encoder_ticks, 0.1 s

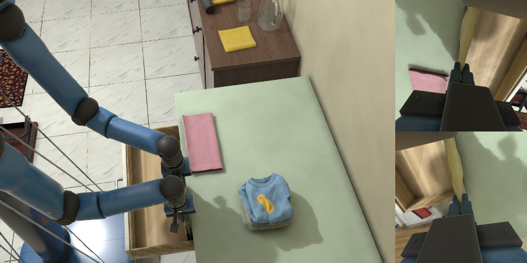R joints 0 9 93 2 -96 -88, 512 -212 870, 10 3 -99, 99 -4 10, 7. L joints -35 25 70 -2 -89 -57, 516 -80 871, 10 -3 -99, -99 3 -10, 6. Torso joints 755. Base. Camera 535 -806 2172, 4 58 -81, 99 -14 -5
2052,2145,3106,2066,958,1045,7,1650,2328,2846,2025,1033,1399,6,755,0,0,2048

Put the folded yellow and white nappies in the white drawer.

2052,2114,3120,2066,978,1044,4,1638,2302,2860,2023,1046,1412,4,755,0,0,2048
